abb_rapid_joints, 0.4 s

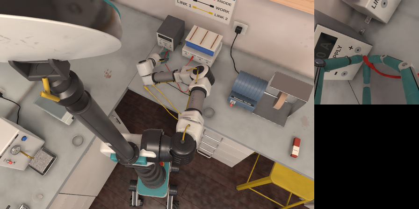R joints 80 15 -118 91 25 -84 -57, 732 -53 949, 75 -33 -57, -52 23 -82, 12, tips 0 -15 200, 9 5 203, -10 6 203. Torso joints 450. Base. Camera -176 -207 2282, 37 12 -92, 11 -99 -8
MoveAbsJ [79.7,14.8,-118.1,90.6,24.7,-84.4,-56.9], vmax, fine, tool0;
g_MoveTo 11.9;
Set_thumb [0.0,-15.2,199.6];
Set_index [9.0,5.1,202.8];
Set_middle [-10.1,5.8,203.3];
Set_torso [450.4];
Set_base [0.0,0.0,0.0];

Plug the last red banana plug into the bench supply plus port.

MoveAbsJ [79.7,14.4,-117.8,88.8,25.3,-83.7,-57.5], vmax, fine, tool0;
g_MoveTo 9.9;
Set_thumb [0.0,-15.6,199.5];
Set_index [-9.8,3.1,196.4];
Set_middle [8.2,3.9,197.5];
Set_base [0.0,0.2,0.0];
